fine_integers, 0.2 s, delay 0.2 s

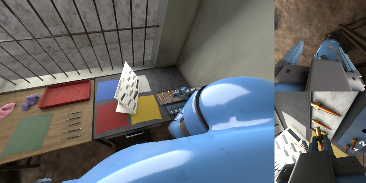R 372 -533 970, 54 27 -79, -78 -19 -60, 18. L 180 550 883, 0 0 -100, 71 -71 0, 94. Base. Head -25 54. Camera 97 -30 1661, 53 -24 -81, -41 -91 0
37185,-53288,96986,-20266,15177,-3826,1837,17956,54985,88282,29026,12013,-57,9400,0,0,0,-4276,9469

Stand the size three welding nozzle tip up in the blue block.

35753,-53525,97216,-17149,16853,-3514,14,17952,55000,88272,29025,12012,-58,9400,-1,8,0,-4276,9469
